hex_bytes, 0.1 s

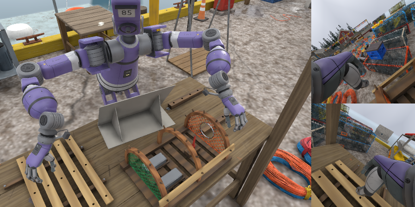R -419 805 508, 9 99 -12, -58 -5 -81, 44, tips 15 17 124, 21 76 125, 4 77 125, -12 77 122. L 365 726 714, 13 96 -25, -50 28 82, 22, tips 15 -28 125, 21 -65 126, 4 -65 125, -13 -66 122. Base. Camera 962, 1 64 77, 100 -2 0

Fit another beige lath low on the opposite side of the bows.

7448AD89A8097EC8AD896800800800800800800800800800800800800800800800800800800C4D800800800800800800800800800800800800800800800
